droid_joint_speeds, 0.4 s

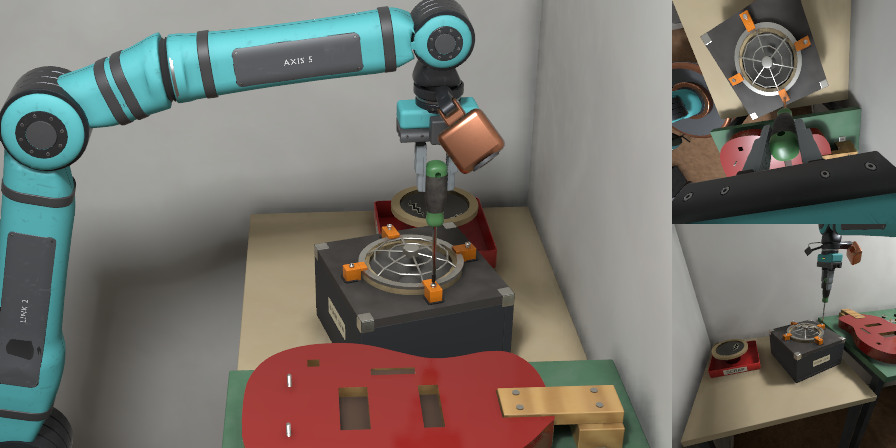R joints 33 7 77 0 96 89, 614 -357 1101, 0 0 -100, 85 -52 0, 31. Base. Camera -357 -1456 1814, 52 72 -47, 81 -59 -2

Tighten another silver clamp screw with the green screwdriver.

[0.00, 0.01, -0.02, -0.01, 0.02, -2.10, 0.80, 0.000, 0.000, 0.000]
